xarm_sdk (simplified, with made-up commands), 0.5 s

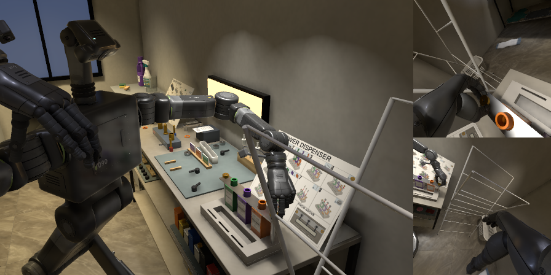R 322 -343 548, 0 0 -100, 89 45 0, 96, tips 15 -12 123, 21 106 124, 4 106 125, -13 107 122, -28 104 102. L 519 202 155, 1 1 -100, -50 87 0, 18, tips 16 -31 124, 23 -65 125, 6 -63 125, -10 -41 57, -22 -41 51. Base. Camera 713 -606 736, -43 82 -37, 89 46 -2
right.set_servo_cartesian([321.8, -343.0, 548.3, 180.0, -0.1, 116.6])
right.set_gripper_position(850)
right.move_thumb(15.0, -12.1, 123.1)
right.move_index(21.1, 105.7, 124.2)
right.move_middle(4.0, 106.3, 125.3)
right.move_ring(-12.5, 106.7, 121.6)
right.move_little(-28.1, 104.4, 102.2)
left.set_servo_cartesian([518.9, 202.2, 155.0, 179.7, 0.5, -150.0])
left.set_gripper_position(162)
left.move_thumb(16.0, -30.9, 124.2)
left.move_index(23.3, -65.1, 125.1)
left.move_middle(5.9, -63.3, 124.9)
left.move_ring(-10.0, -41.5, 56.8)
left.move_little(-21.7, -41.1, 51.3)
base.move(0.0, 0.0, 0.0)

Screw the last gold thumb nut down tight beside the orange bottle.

right.set_servo_cartesian([322.8, -343.3, 548.0, 180.0, 0.0, 116.6])
right.move_thumb(14.9, -12.0, 123.1)
left.set_servo_cartesian([519.8, 201.4, 154.8, 179.7, 0.3, -204.0])
left.set_gripper_position(30)
left.move_thumb(15.0, -46.8, 119.2)
left.move_index(22.7, -57.8, 123.2)
left.move_middle(5.8, -55.4, 121.9)
left.move_ring(-9.9, -42.9, 55.3)
left.move_little(-21.5, -41.5, 50.9)
